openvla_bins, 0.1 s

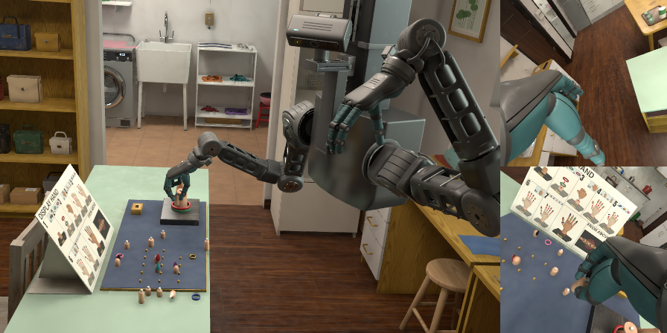R -259 107 1904, -8 94 33, -99 -4 -11, 10, tips 15 34 124, 24 59 126, 6 59 125, -10 42 56. L 205 -48 1036, -7 93 35, 89 -10 44, 96, tips 15 12 123, 21 -106 124, 4 -106 125, -13 -107 122. Base. Camera 980, 7 -93 -35

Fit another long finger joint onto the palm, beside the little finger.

128 113 143 127 128 128 0 128 126 129 128 128 128 128 128 128 128 128 128 128 128 128 128 128 128 255 128 128 128 128 128 128 128 128 128 128 128 128 128 128 128
